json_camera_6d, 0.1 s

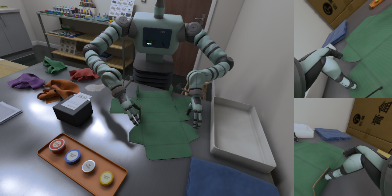R -46 78 644, 49 73 47, 15 46 -88, 81, tips 28 -6 104, 18 89 104, 3 90 105. L 217 106 706, -13 88 47, -13 -48 87, 81, tips 11 11 102, 18 -89 104, 3 -90 106. Base. Camera 509, 7 -80 -59
{"right": {"position": [-0.046, 0.078, 0.644], "rotation": [0.856, -0.504, -0.114, 0.152, 0.457, -0.877], "gripper": 0.081, "thumb": [0.028, -0.006, 0.104], "index": [0.018, 0.089, 0.104], "middle": [0.003, 0.090, 0.105]}, "left": {"position": [0.217, 0.106, 0.706], "rotation": [-0.983, -0.053, -0.177, -0.130, -0.481, 0.867], "gripper": 0.081, "thumb": [0.011, 0.011, 0.102], "index": [0.018, -0.089, 0.104], "middle": [0.003, -0.090, 0.106]}, "base": [0.000, 0.000, 0.000]}

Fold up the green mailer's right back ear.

{"right": {"position": [-0.022, 0.084, 0.648], "rotation": [0.895, -0.439, -0.080, 0.140, 0.448, -0.883], "gripper": 0.079, "thumb": [0.026, -0.002, 0.105], "index": [0.018, 0.089, 0.104], "middle": [0.004, 0.090, 0.105]}, "left": {"position": [0.217, 0.118, 0.713], "rotation": [-0.981, -0.052, -0.185, -0.142, -0.452, 0.881], "gripper": 0.074, "thumb": [0.023, 0.006, 0.103], "index": [0.018, -0.089, 0.104], "middle": [0.004, -0.090, 0.106]}, "base": [0.000, 0.000, 0.000]}
